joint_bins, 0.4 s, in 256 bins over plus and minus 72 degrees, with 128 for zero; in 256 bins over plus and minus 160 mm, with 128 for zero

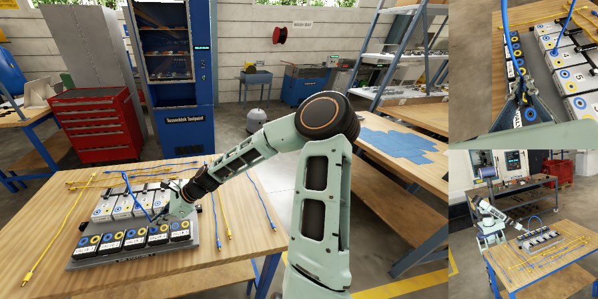R joints 36 45 60 125 26 15 -105, 427 287 105, 7 71 -70, 100 -2 8, 5. Torso joints 364. Base. Head -12 33. Camera 7 118 670, 82 -17 -55, -20 -98 0

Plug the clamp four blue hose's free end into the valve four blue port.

128 129 128 128 128 128 128 39 128 128 128 128 128 128
